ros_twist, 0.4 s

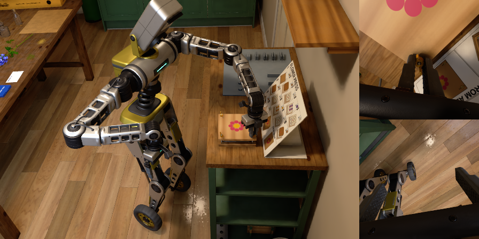R 300 -340 124, 0 0 -100, 0 -100 0, 110. L 553 71 74, 1 0 -100, 58 81 0, 13. Base. Camera 970 -1070 1253, -44 60 -67, 84 53 -8

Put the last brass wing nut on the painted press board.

right_twist: {linear: {x: 0.000, y: 0.000, z: 0.000}, angular: {x: 0.00, y: 0.00, z: 0.00}}
right_gripper: {position: 0.110}
left_twist: {linear: {x: 0.001, y: 0.002, z: 0.000}, angular: {x: 0.00, y: 0.02, z: -0.01}}
left_gripper: {position: 0.040}
cmd_vel: {linear: {x: 0.000, y: 0.000}, angular: {z: 0.000}}
